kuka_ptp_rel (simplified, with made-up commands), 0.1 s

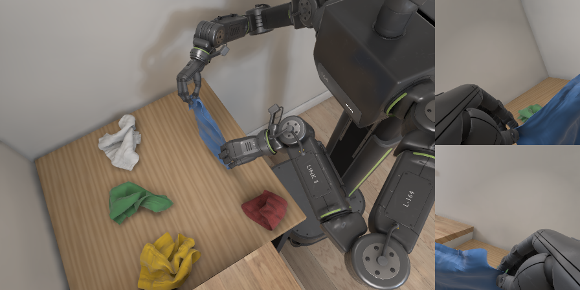R joints 9 51 -2 128 66 -54 31, 482 -194 1095, 19 60 -78, 93 14 33, 0, tips 14 38 102, 19 49 106, 5 48 105, -11 43 103, -24 44 92. L joints 78 41 -87 137 22 -79 101, 457 15 1095, 30 -36 -89, -94 5 -33, 0, tips 14 -38 102, 18 -49 106, 3 -45 104, -11 -42 102, -23 -44 92. Torso joints 791. Base. Camera 567 368 1802, -11 -48 -87, -92 38 -9

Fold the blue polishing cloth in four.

R: PTP_REL {A1 -0.63, A2 0.33, A3 0.04, A4 0.13, A5 0.06, A6 -0.34, A7 0.30}
L: PTP_REL {A1 -0.28, A2 0.02, A3 -0.04, A4 -0.17, A5 1.05, A6 0.39, A7 -0.30}
